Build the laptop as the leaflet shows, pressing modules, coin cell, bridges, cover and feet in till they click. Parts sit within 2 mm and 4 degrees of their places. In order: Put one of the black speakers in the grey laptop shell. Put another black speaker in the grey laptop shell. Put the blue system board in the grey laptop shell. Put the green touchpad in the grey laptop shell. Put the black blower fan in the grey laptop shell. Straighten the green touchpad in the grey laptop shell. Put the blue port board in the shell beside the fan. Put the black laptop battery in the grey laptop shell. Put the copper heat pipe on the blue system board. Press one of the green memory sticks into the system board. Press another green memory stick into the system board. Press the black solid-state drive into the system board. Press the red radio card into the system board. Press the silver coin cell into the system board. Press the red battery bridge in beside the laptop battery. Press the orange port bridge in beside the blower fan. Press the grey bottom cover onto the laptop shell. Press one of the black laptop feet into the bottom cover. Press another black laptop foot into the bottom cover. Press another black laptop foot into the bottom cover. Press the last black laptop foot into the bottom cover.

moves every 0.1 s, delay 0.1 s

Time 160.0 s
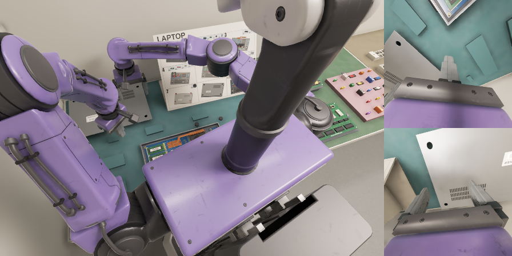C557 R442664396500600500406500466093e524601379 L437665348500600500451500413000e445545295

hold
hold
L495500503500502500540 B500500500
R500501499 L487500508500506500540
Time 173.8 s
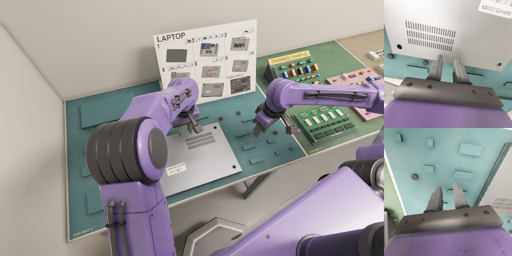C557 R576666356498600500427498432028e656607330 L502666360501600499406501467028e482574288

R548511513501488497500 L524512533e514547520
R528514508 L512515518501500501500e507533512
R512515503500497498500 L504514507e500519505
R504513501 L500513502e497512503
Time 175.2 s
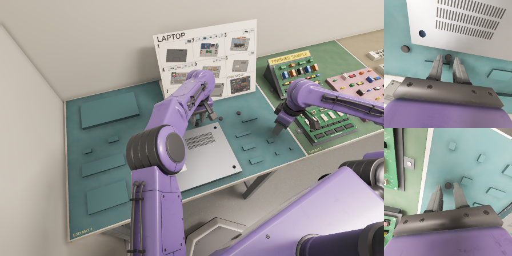C557 R588673361500600500435500424028e662612321 L508673369500600500406500467028e484589294

L499511499e494509501
L499512500501500500500
L500510500
L500506500
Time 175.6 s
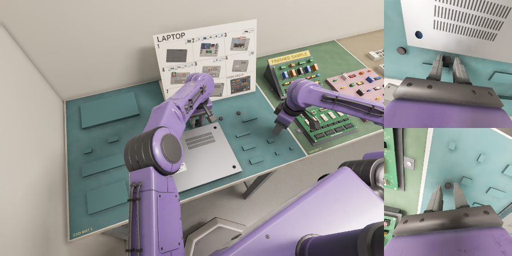C557 R588673361500600500435500424028e662612321 L508677369500600500406500466028e483592294

hold
hold
hold
L500500500500500500472
hold
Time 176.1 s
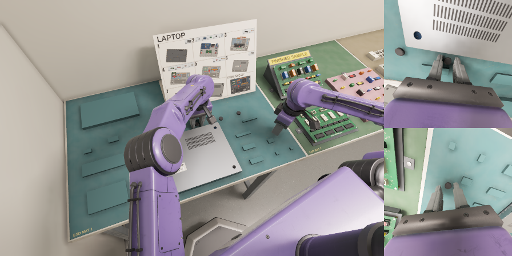C557 R588673361500600500435500424028e662612321 L508677369500600500406500467028e483592294

L500500500
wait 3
L500494500
L500487499
L501477498500501500500
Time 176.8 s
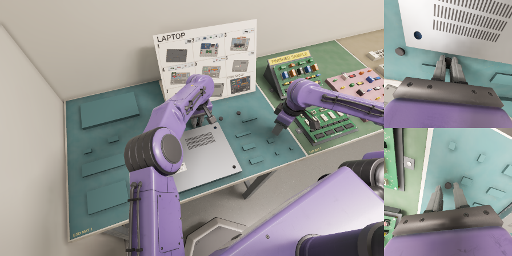C557 R588673361500600500435500424028e662612321 L508676369500600500406500467016e483591294

L503472494500503500500
L512472481500511499500
L522477465499521500500e488465486
L533485448499532500500e486463484
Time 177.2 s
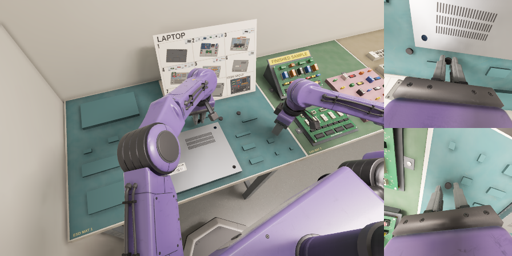C557 R588673361500600500435500424028e662612321 L512666362500600501402500480016e481582291

L540492436499539500500e487467484
L544497429499542500500e491471484
L545500427499544500500e494476486
L545500427499544500500e498482489
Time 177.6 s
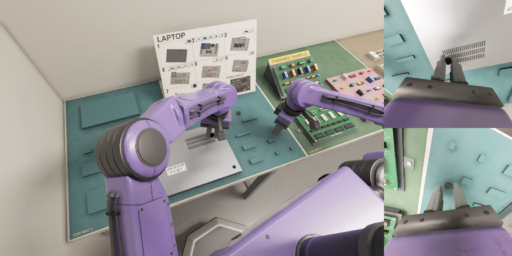C557 R588673361500600500435500424028e662612321 L527665341500600501404500527016e478572286

L544501430499542500500e502487493
L536501441499535500500e504492496
L527502456499527500500
L516505474499516500500
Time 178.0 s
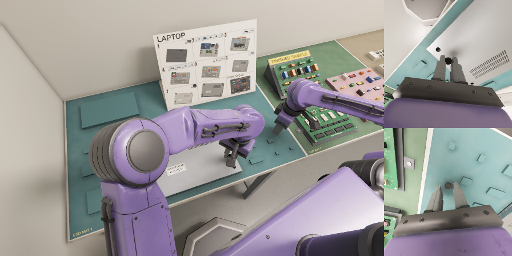C557 R588673361500600500435500424028e662612321 L539665323499600500421499562016e479568284

L508507487
L503506496500503500500
hold
hold
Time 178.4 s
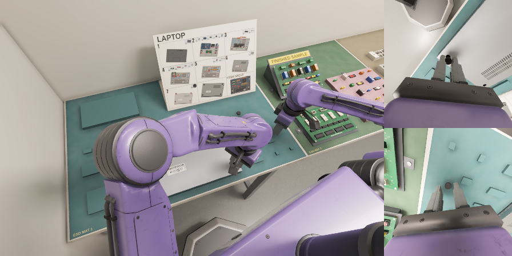C557 R588673361500600500435500424028e662612321 L541667321500600500424500565016e480568284

hold
Re500506500 L500503500e498505499
L499507500500500499500e499507501
L499513501e500510503
L499517501
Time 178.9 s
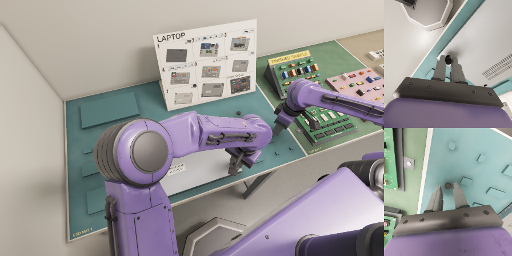C557 R588673361500600500435500424028e662613321 L541669321500600500424500565016e479570284

L500519500
L500518500
R500504500500499500500 L500517500
R500509501
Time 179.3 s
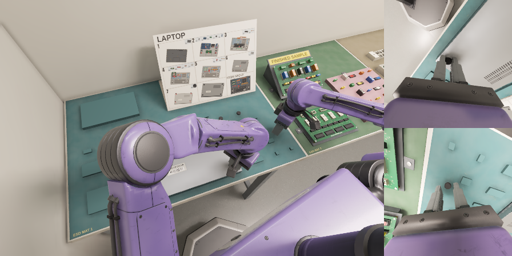C557 R588672360500600500435500424028e662613321 L541672321500600501424500565016e480571285

R500513502
R500513502
R500510501 L500511500
R500506502500500500472 L500507500
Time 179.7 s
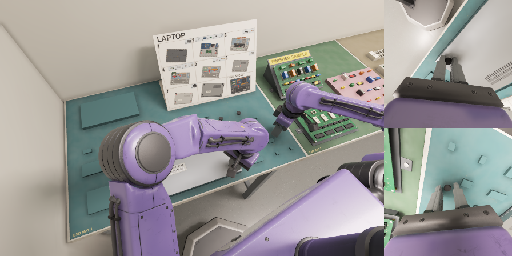C557 R588676360500600500436500424028e662613321 L541672321500600500424500565016e480571285

L500503500
L500500500
hold
hold
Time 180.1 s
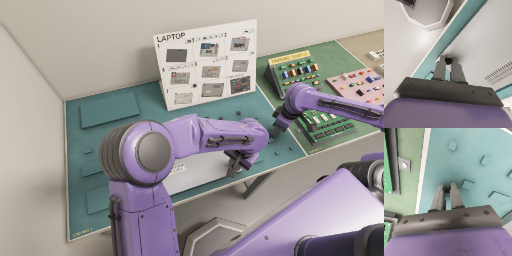C557 R588677360500600500436500424016e662613321 L541672321500600500424500565016e480571285

R500500500
hold
hold
R500494500 L500500500500500500510
R500487500 L500499500
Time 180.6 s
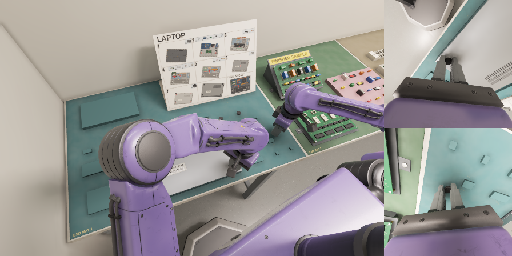C557 R588677361500600500436500424016e662613321 L541672321500600500424500565026e480571285

R498478500500499500500 L500494500
R494473500500497500500 L500488500
R479473501500490500500 L499480500e493493494
R461478502500482500500 L498476500500499500500e492491493
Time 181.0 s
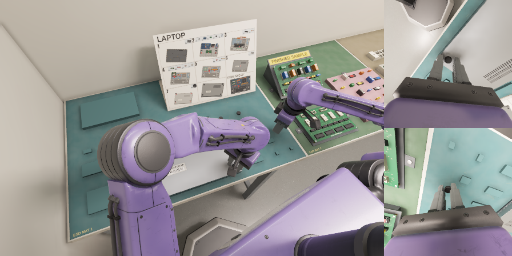C557 R586669361500600500438500421016e661612323 L541669321500600500424500565026e480570284

R441486505500472500500 L492479501500498500500
R427493506500465500500 L484486502500495500500
R418498506500461500500 L469493503500492500500
R415500505500459500500e429473558 L454497503500488500500
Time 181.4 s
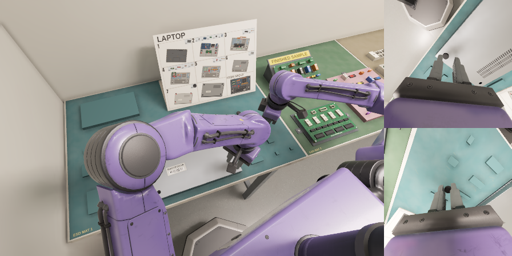C557 R565665362501600500469500405016e646602341 L536663322500600500421500562026e476566281

R414501505500459501500e422481550 L438500503500483500500
R415501504500460501500e424489540 L427500504500480500500
R422500504500463501500e429494530 L420500506500478500500
R434501503500469501500e439500521 L417500506499477500500
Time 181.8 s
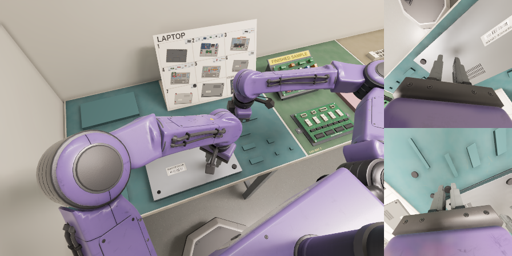C557 R538665362501600500514500401016e620596355 L514663322500600501410500544026e462564273

R455503502500478501500 L416500506499477500500
R475507502 L415500505499477501500e459502469
R490507502501495501500 L416500505500477501500e463504469
R497505501 L415500505500476501500e466506470
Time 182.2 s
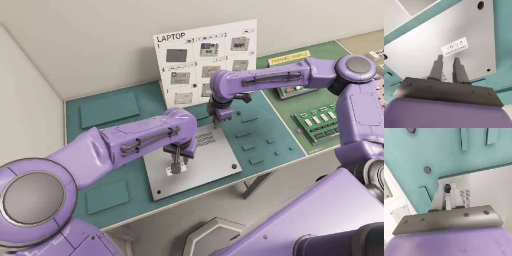C557 R526667362501600500533500406016e609597358 L487663323501600500402501519026e448564262

L415500506500476501500e471507472
L414500506500476501500e474509475
L415500506500477501500e478511479
L418500506500477501500e481512483
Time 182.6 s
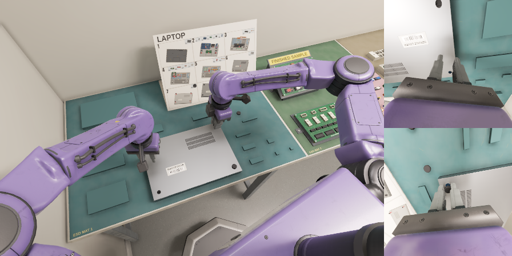C557 R526667362500600501533501406016e608598358 L459663323501600500400501492026e439567253

L425500505499479501500
L435500505500482501500
L450499504500487501500
L466499503500491501500
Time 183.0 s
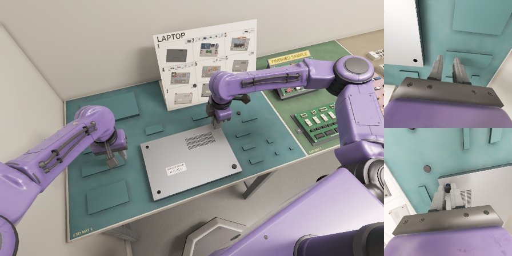C557 R526667362500600501533500406016e608598358 L436663324501600500404501471026e435571249

L481499501
L491500500
hold
hold
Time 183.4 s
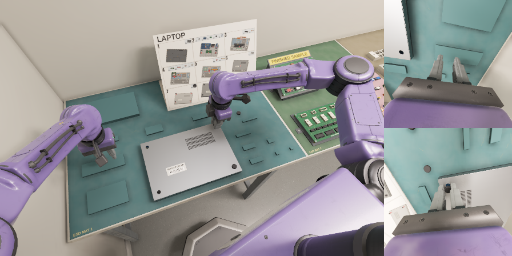C557 R526667362500600501533500406016e608598358 L431663324500600500406500467026e435572249

hold
R500503500
R500506500499500501500
R500512500
R501515500
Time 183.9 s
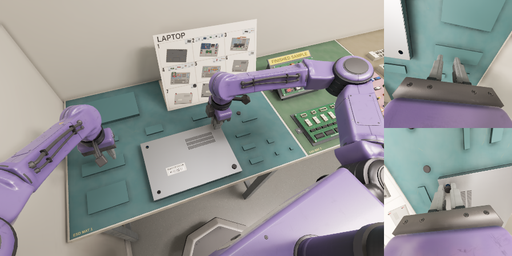C557 R526669362500600500533500406016e608599358 L431663324500600500406500467026e435571249

R501517500
R500517500
R500515500
hold
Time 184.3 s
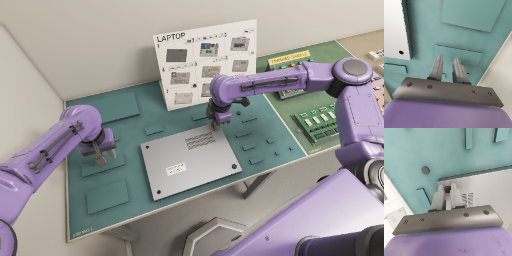C557 R526671362499600501533501406016e608600358 L432663324500600500406500467026e435571249

R500515500 L499502503
hold
R500509500
R500505500
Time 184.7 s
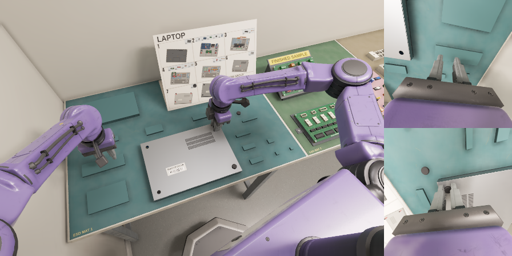C557 R526672362499600501533501406016e608600358 L432663324500600500406500467026e435572249

R500501500
R500499500
R500498500
hold
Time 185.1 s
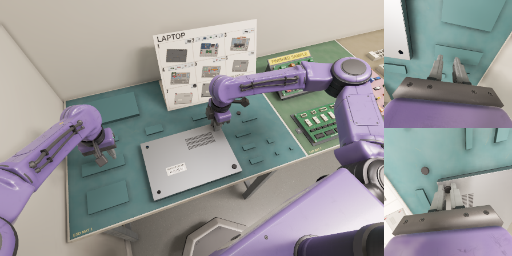C557 R526672362500600500533500406016e608599358 L431663324500600500406500467026e435572249

hold
hold
R500498500500500500510
hold
hold
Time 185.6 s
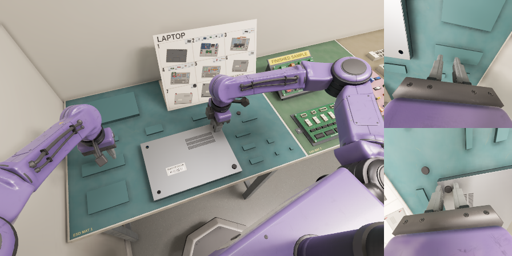C557 R526671362499600500533500406026e608599358 L431663324500600500406500467026e435571249

hold
R500498500
R500493499e500501500
R503489504
R507486512
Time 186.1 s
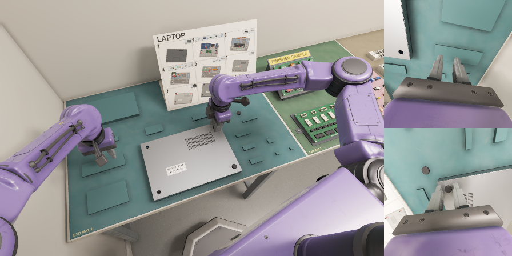C557 R526670363500600500533500406026e609599358 L431663324500600500406500467026e435572249

R514490525
R522498540
R523508541501500499500
R517514530
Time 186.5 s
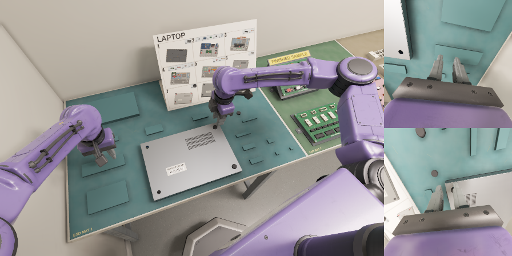C557 R530667371499600500533500406026e613599357 L431663324500600500406500467026e435572249

R508515515
R503512505
hold
R500503500
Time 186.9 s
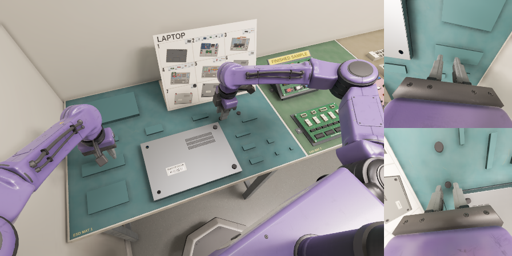C557 R533672377500600500533500406026e613601357 L431663324500600500406500467026e435572249

R500501500
hold
hold
hold
R500501500499499500500e502505500
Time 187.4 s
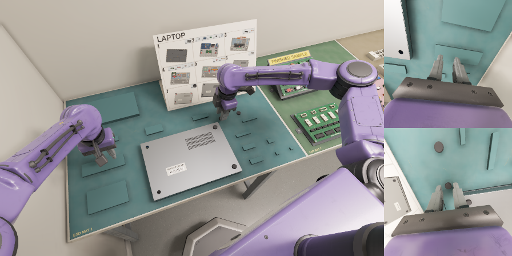C557 R533673377500600501533500406026e613601357 L431663324500600500406500467026e435572249

R500503500
R500507500
R500511499
R500512499
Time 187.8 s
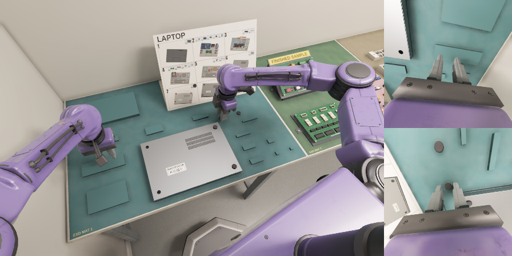C557 R533674377500600500534499406026e613603358 L431663324500600500406500467026e435571249

R500510499
R500506500
hold
hold
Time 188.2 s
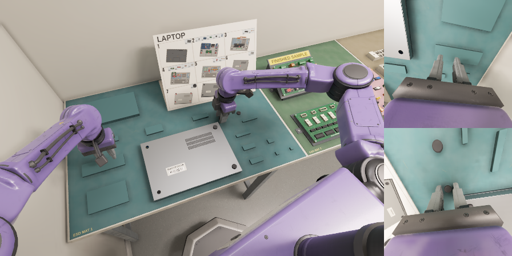C557 R533677377500600500534500406026e613604358 L431663324500600500406500467026e435571249

hold
R500500500500500501473
hold
hold
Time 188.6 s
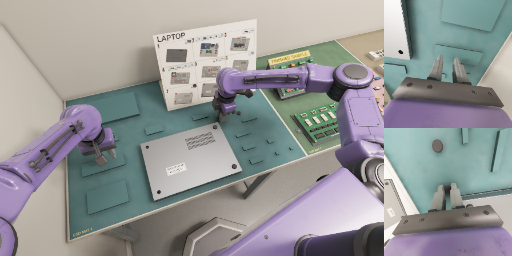C557 R533677377500600500534500406016e613604358 L431663324500600500406500467026e435571249

hold
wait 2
R500494500
R500487500
R499477499
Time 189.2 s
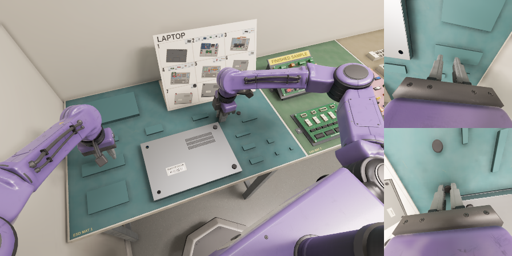C557 R533676377499600500534500406016e613603358 L431663324500600500406500467026e435571249

R497472498
R487473494
R475478488e481490503
R457486480e464493506
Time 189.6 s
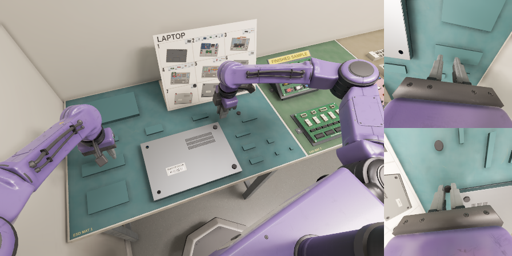C557 R530667375499600500534500406016e611599358 L431663324500600500406500467026e435571249

R442493473e450494506
R431498468e438495504
R426500465e431498500
R424500464e428498494
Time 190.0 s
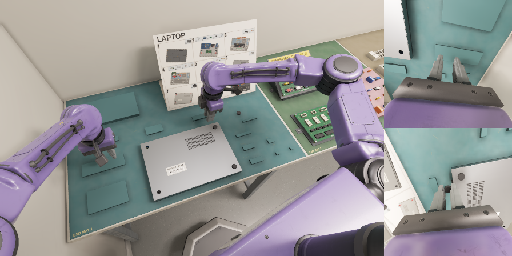C557 R513665367500600499534499406016e593597358 L431663324500600500406500467026e435572249

R423500463e426500488
R423500463e425504482
R423500463e426506475
R424500464501500501500e427510468
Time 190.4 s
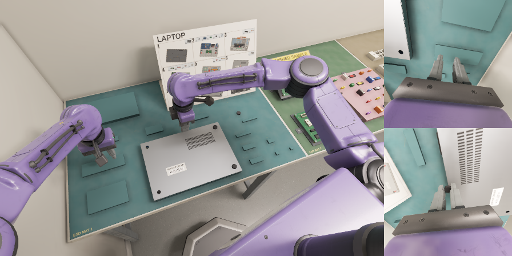C557 R489665354501600499534499406016e568598352 L431663324500600500406500467026e435571249

R428500465e429509461
R439500471e442511462
R453500477
R471503487
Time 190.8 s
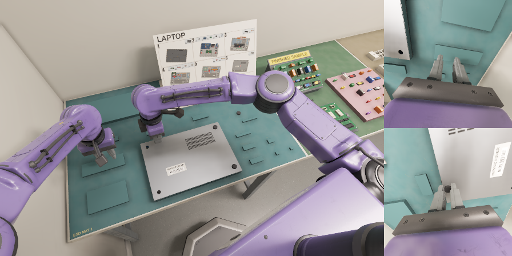C557 R466665342501600500534500406016e548601339 L431663324500600500406500467026e435571249

R486507493
R495507499500501500500
hold
hold
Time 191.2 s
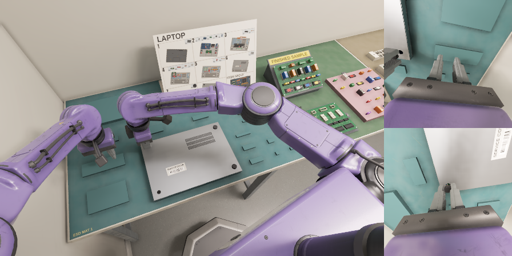C557 R461667339500600500533500406016e544603335 L431663324500600500406500467026e435571249

R500501500
hold
hold
R500503500
R499507500
